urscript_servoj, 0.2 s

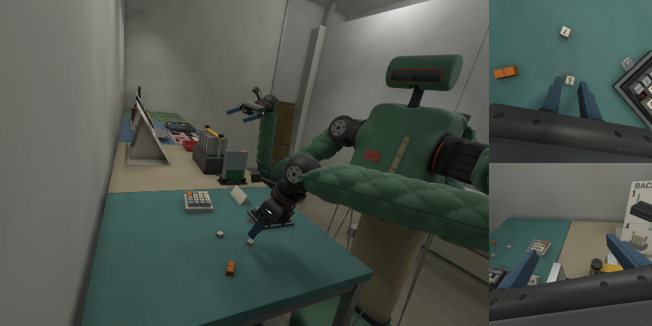R joints 14 40 33 144 -124 91 6, 563 -468 296, 93 13 -35, 18 -98 12, 110. L joints 89 40 -94 112 -99 62 13, 742 24 50, 20 -35 -91, -87 -49 0, 26. Torso joints 597. Base. Camera 1094 442 391, -54 -80 -28, -84 51 15
servoj([0.2368, 0.6973, 0.5755, 2.5186, -2.1652, 1.5866, 0.1096]) # right
rq_move(0) # right
servoj([1.5481, 0.6990, -1.6433, 1.9620, -1.7244, 1.0842, 0.2297]) # left
rq_move(195) # left
set_torso([0.597])
set_base([0.000, 0.000, 0.0000])

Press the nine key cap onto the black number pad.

servoj([1.5322, 0.6803, -1.6490, 1.9455, -1.7421, 1.0742, 0.2341]) # left
set_base([0.000, 0.000, 0.0003])
